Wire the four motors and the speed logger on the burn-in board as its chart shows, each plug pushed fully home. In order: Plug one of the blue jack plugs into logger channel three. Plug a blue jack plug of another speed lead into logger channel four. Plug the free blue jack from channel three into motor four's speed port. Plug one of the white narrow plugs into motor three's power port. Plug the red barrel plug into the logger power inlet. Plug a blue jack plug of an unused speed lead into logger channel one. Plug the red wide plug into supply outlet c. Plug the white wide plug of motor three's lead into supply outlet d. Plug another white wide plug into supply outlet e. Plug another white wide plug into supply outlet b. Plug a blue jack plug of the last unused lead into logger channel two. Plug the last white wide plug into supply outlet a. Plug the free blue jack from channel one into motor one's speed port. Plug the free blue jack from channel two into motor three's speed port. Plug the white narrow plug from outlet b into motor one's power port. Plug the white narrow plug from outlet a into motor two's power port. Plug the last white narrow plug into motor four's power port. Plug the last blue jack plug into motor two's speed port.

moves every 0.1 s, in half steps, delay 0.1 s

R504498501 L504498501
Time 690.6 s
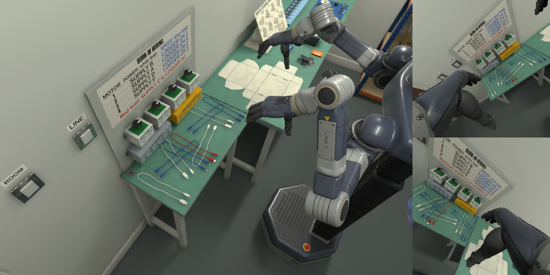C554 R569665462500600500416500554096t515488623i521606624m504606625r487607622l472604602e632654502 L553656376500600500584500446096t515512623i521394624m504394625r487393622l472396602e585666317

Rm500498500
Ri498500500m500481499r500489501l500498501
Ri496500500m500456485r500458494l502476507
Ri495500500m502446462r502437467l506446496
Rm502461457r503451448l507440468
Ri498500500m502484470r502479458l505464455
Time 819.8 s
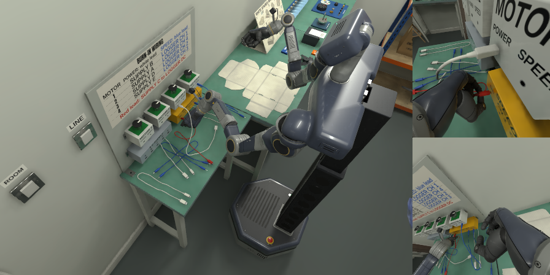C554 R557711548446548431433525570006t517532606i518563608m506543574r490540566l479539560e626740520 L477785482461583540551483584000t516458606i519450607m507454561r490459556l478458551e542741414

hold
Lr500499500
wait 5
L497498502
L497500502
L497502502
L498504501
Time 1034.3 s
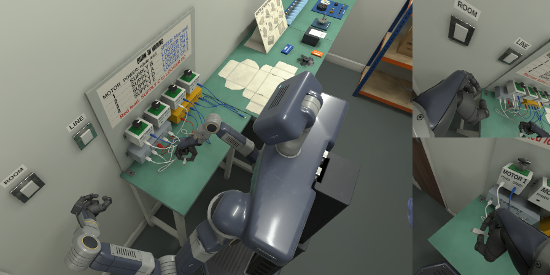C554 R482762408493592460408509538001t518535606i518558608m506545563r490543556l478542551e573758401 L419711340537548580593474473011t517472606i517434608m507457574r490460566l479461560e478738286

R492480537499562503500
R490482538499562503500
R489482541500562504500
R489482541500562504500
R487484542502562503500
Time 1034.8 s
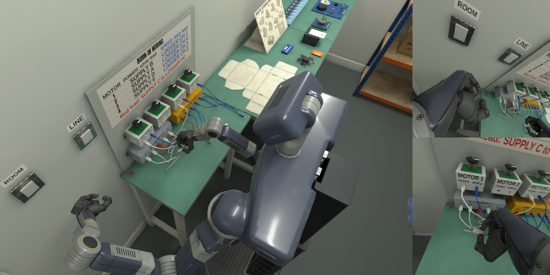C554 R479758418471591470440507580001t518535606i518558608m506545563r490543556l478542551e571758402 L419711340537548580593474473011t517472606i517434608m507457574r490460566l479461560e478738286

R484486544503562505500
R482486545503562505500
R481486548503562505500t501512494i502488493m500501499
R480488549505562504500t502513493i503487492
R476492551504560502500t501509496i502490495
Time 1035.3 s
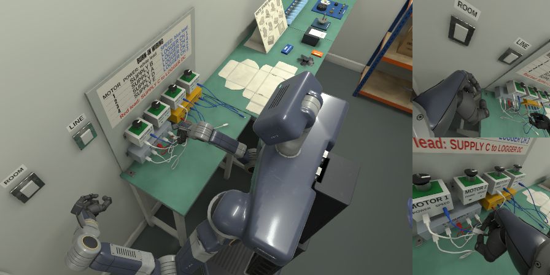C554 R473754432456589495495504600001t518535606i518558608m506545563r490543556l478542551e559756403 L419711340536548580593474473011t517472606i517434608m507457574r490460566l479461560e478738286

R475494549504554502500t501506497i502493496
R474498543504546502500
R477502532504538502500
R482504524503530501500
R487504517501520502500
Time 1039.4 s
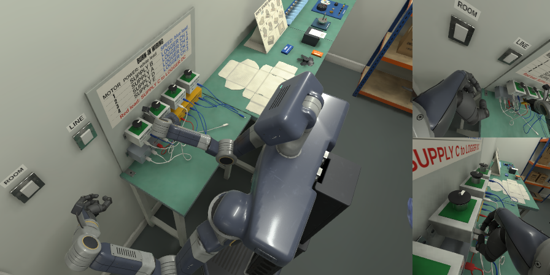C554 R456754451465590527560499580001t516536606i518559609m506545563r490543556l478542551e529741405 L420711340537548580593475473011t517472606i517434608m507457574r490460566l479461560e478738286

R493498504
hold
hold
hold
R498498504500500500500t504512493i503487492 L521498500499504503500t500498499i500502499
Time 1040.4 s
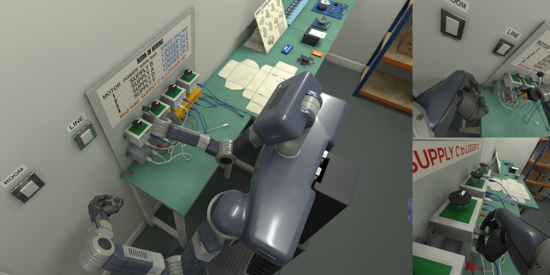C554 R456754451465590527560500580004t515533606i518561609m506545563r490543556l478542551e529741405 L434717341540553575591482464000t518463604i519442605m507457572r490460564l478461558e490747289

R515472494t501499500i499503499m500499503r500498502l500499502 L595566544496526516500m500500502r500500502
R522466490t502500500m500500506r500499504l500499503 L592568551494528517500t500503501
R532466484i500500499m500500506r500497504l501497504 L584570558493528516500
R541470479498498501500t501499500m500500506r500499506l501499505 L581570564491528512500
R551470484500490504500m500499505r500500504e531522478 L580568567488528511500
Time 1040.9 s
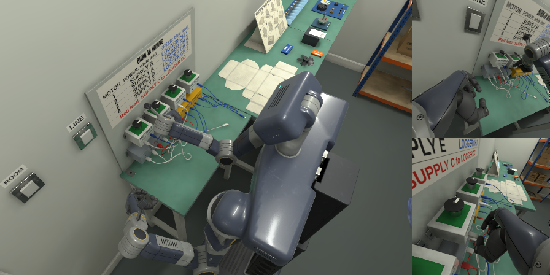C554 R462746448464589527560500580008t517531606i518564608m506544569r490540560l478539555e530742404 L459736354548563561582493443008t517469606i518437608m506457574r490460566l478461559e513757302

R560468493501480509500m500500502r500500504l500500503e546532471 L578568571486528512500
R571460510502468515500m500500502e561538490 L575568574486528512500
R577454529500458521500r500500502l500500502 L573566578485528511500
R573454539497452523500 L570566582484526509500
R563456542497450523500r500500501 L567566584483524510500
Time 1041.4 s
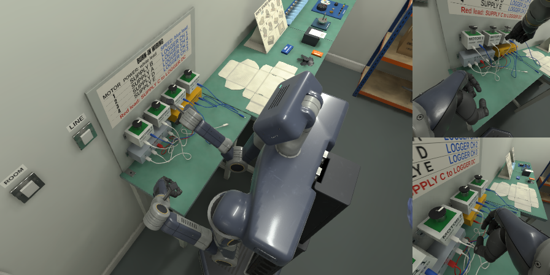C554 R477737448449584516538505592008t517531606i518564608m506543573r490540565l478539559e543750401 L478754372555573541566493425008t517470607i518437608m506457574r490460566l478461559e527757308

R557458543495450524500 L565566585483524510500
R552460542492448523500 L562564584483524510500
R547462542490448522500 L554560577484520509500
R545462546487448521500e474482563 L545552566486516508500
R542460549484448521500 L535542553490512506500e427494498
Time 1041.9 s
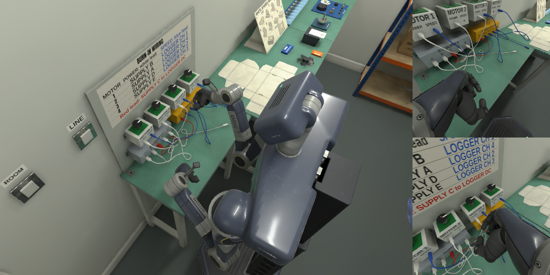C554 R493724460432569477484516597008t517530606i518564608m506543574r490540566l478539560e548751413 L497774396554583512546483413008t517470607i518437608m506457574r490460566l478461559e518757306

R540460549483450519500e465458594 L527532542491510505500e435492503
R531464542486458515500e509470596 L514522524495506503500e458494508
R525470536488468511500e548482590 L509512511498504501500
R522476531489474509500e553484576 L506506506499504503500
R514480531490476506500e541478562
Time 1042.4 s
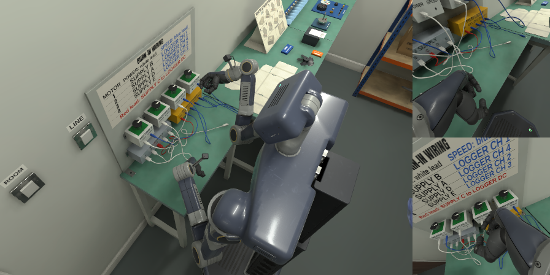C554 R502714472439554442445523580008t517530606i518564608m506543574r490540566l478539560e552744438 L502782404551586502539479410008t517470607i518437608m506457574r490460566l478461559e507756307

R504482530491480505500e527474551 L499500498
R496488521493486504500e516480535 L498500497
R493494511497492502500e508488518
R495496503498496501500
hold
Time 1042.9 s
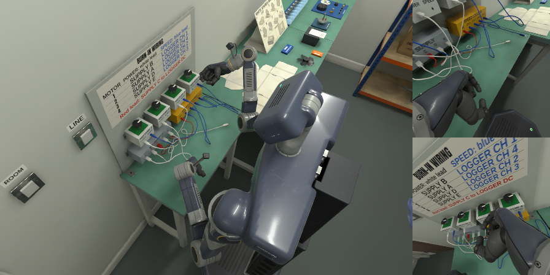C554 R503711478447548430433526570008t517530606i518564608m506543574r490540566l478539560e556739446 L502782404551586502539479410008t517470607i518437608m506457574r490460566l478461559e507756307

hold
hold
R500500496
R499500494 L500500496
hold
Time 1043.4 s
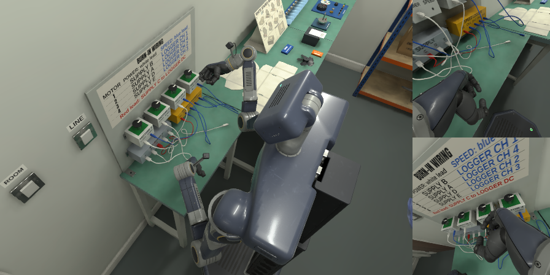C554 R502711478447548430433526569008t517530606i518564608m506543574r490540566l478539560e556739446 L502782404551586502539479410008t517470607i518437608m506457574r490460566l478461559e507756307

R501498495 L500498496
hold
hold
hold
B500498500
B499492500
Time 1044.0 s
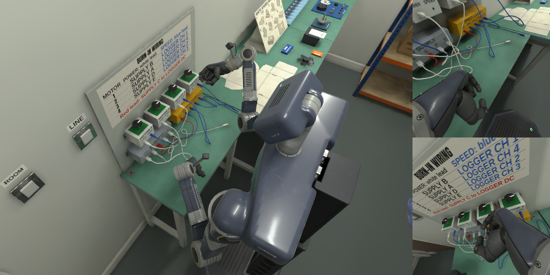C554 R502711477447548430433526569008t517530606i518564608m506543574r490540566l478539560e556739446 L502782404551586502539479410008t517470607i518437608m506457574r490460566l478461559e508756307

B498482500
B496473500
B495465500
B494457500
B494451500
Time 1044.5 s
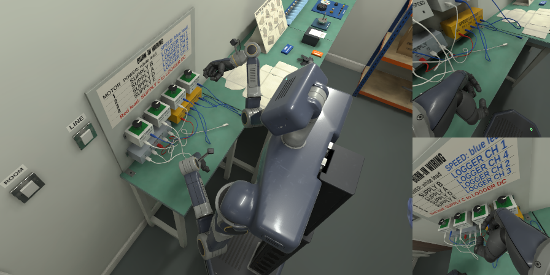C554 R511711488447548430433526569008t517530606i518564608m506543574r490540566l478539560e567739459 L511782414551586502539480410008t517470607i518437608m506457574r490460566l478461559e518756320

B493446499
B493443499
B492441500
B492440500
B492440500
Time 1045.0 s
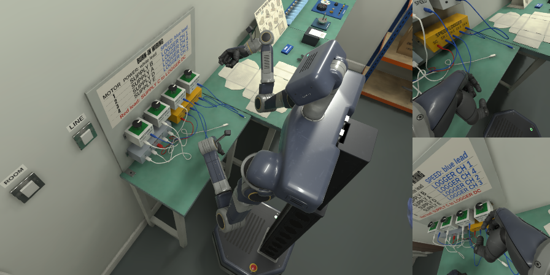C554 R530711513447548430433526569008t517530606i518564608m506543574r490540566l478539560e586739484 L530782440551586502538479410008t517470607i518437608m506457574r490460566l478461559e537756346

B493442500
B493446500
R497498495 B494451499
B494457499
B495464500
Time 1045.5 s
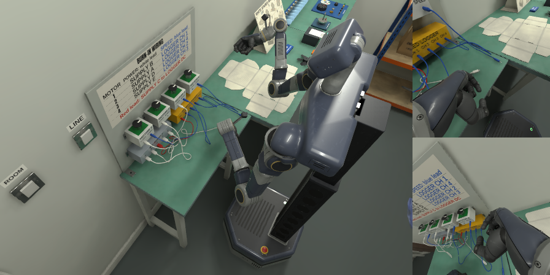C554 R548711536447548430433526569008t517530606i518564608m506543574r490540566l478539560e601739504 L547782462551586502538479410008t517470607i518437608m506457574r490460566l478461559e552756365

B497472500
B498480500
B499490500
hold
hold
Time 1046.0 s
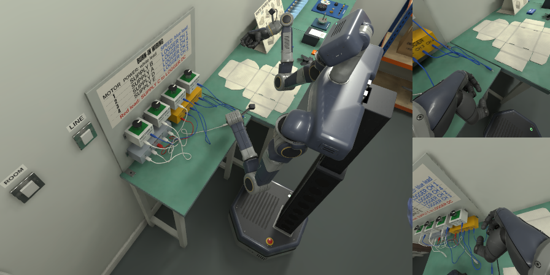C554 R556712547447548430433526569008t517530606i518564608m506543574r490540566l478539560e610739515 L556782473551586502538479410008t517470607i518437608m506457574r490460566l478461559e561756376

hold
hold
hold
hold
hold
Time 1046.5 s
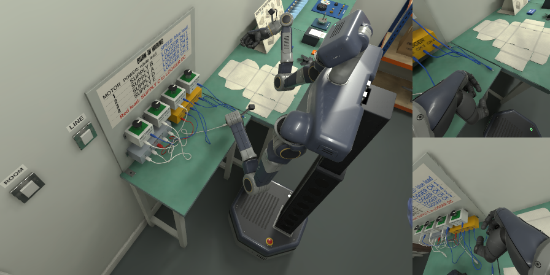C554 R556711546447548430433526570008t517530606i518564608m506543574r490540566l478539560e610739515 L556782473551586502538479410008t517470607i518437608m506457574r490460566l478461559e561756376

hold
hold
hold
L490504506
L475512517
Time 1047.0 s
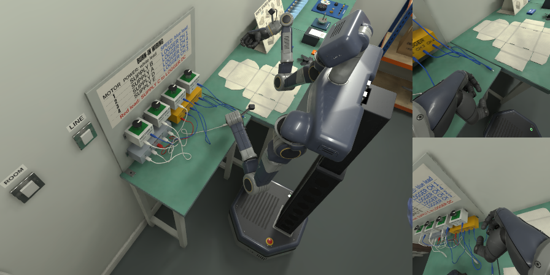C554 R556711546447548430433526570008t517530606i518564608m506543574r490540566l478539560e610739515 L555782473551586502538479410008t517470607i518437608m506457574r490460566l478461559e559756377

L458526531
L445538541
L438544545
L442546543
L454542536
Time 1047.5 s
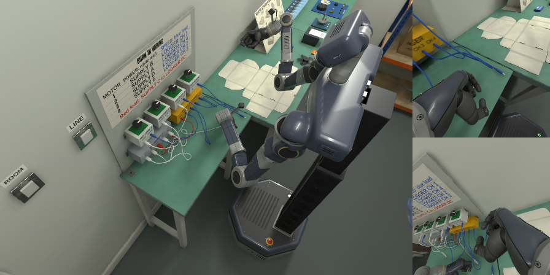C554 R556711546447548430433526570008t517530606i518564608m506543574r490540566l478539560e610739515 L543790482551586501538479410008t517470607i518437608m506457574r490460566l478461559e546751383

L464534526
L477524516
L488516507
L494508501
hold
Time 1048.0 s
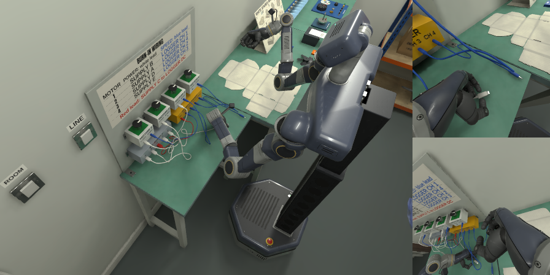C554 R556711546447548430433526570008t517530606i518564608m506543574r490540566l478539560e610739515 L534799489551586501538479410008t517470607i518437608m506457574r490460566l478461559e540747390

L501498497
hold
hold
L499504498
L497508499
L497506499501500497500
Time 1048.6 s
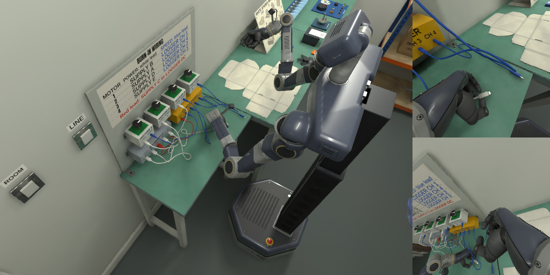C554 R556711546447548430433526570008t517530606i518564608m506543574r490540566l478539560e610739515 L534800490551586502538479410008t517470607i518437608m506457574r490460566l478461559e540747390

L498504501
L499512498
L501516497
L501516497
L501512497
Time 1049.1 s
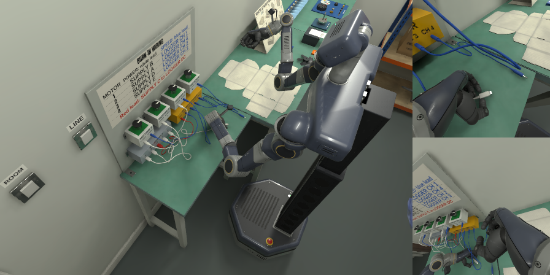C554 R556711546447548430433526570008t517530606i518564608m506543574r490540566l478539560e610739515 L534803490552586502538479410008t517470607i518437608m506457574r490460566l478461559e540747391

hold
L502504496
L502504496498500501500
hold
hold
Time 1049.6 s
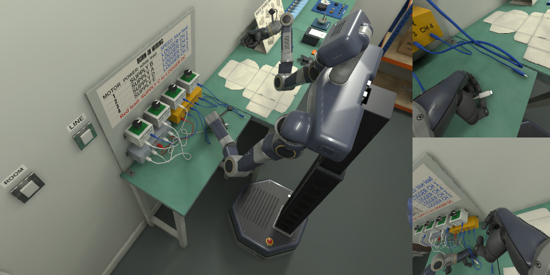C554 R556711546447548430433526570008t517530606i518564608m506543574r490540566l478539560e610739515 L533804490551586502538480410008t517470607i518437607m506457574r490460566l478461559e540747391

Lt500496500i500503501
Lt500495500i500504501
hold
Lt500497500i500505500
Lt500499500i501506500
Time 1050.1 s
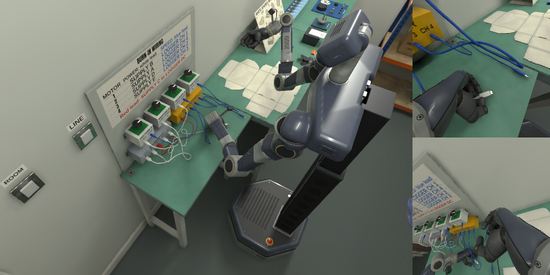C554 R556711547447548430433526570008t517530606i518564608m506543574r490540566l478539560e610739515 L533804491551586503538480410002t517465607i518440608m506457574r490460566l478461559e540747391

Lt500503499i500501499
Lt501497497i501505496m500500498r500500499l501500499
Lt501491495i502509494m500500497r500500497l501500497
Lt502487494i503513493m500500497
L502498496t501487493m500500497r500500497l501500497
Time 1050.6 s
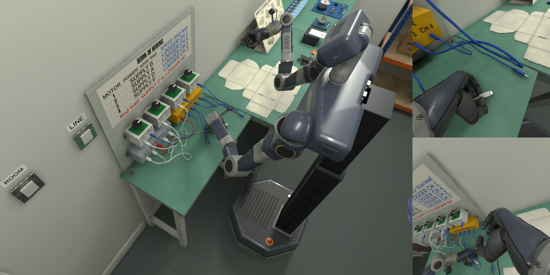C554 R556711546447548430433526570008t517530606i518564608m506543574r490540566l478539560e610739515 L533804490551586502538480410001t518466606i518442607m507457572r490460564l479461557e540747391

L502494496500500500500m500500497r500500497
L502488496t501488494i503511494m500500497r500500497l500500498
L502482496t500493496i501508496m500500497r500500497l500500498
L501476497t500495497i500506497m500500497r500500497l500500498
L501470497500498500500m500500497l500499498e491494496
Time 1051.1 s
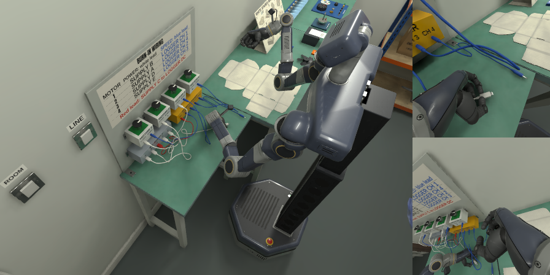C554 R556711546447548430433526570008t517530606i518564608m506543574r490540566l478539560e610739515 L534801490551586502538480410001t517466606i520443608m507456567r490460560l479460554e540748390

L500460496502490499500t501494497m500500497r500499498l500499498e496500489
L499452491503482498500i500505497
L501440486507470496500m500499498r500499499l500499499
L498430480510460497500
L494426478512452497500t501493497i501506497m500499499r499499499l500499499
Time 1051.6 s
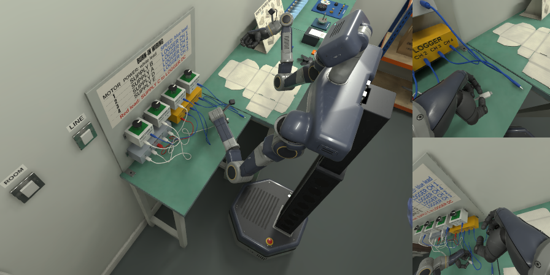C554 R556711546447548430433526570008t517530606i518564608m506543574r490540566l478539560e610739515 L533788489551585515554482418002t517466606i518443608m507456563r490459557l478459551e543750385

L492428479512444497500t501492496i501508496
L491436484511440498500t502490495i502509495r500499499
L488444488507440500500t502489494i502510494r500498499
L485452495505438501500t502487493i503511493
L484456500503438501500t502486492i503513492
